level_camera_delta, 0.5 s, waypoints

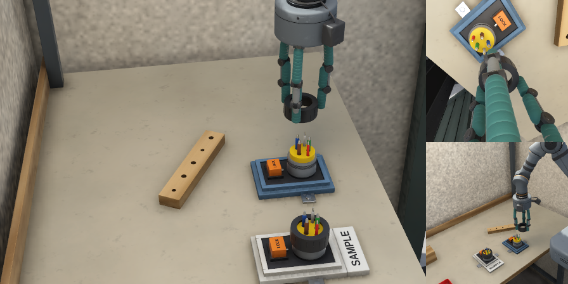R 130 685 1056, -1 100 1, -98 0 -20, 57. Camera 1677, -2 59 81, 100 4 0

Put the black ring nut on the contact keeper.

R500507455499423500491
